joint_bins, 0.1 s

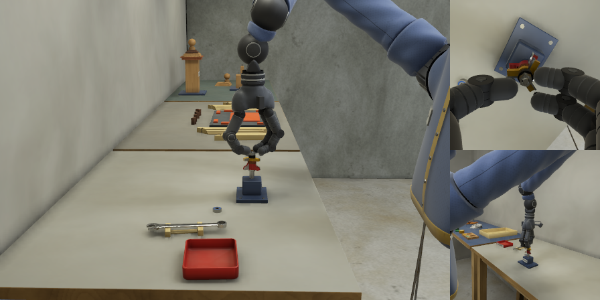R joints 131 26 -118 127 -62 25 -24, 577 -67 118, -1 -1 -100, -85 -52 1, 14, tips 0 -19 159, 15 18 160, -15 18 160. Torso joints 563. Base. Camera 447 1229 440, 15 -96 -23, -99 -15 -1

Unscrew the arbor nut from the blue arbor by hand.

126 128 131 127 125 128 165 25 128 128 128 128 128 128 128 128 128 128 128 128 128
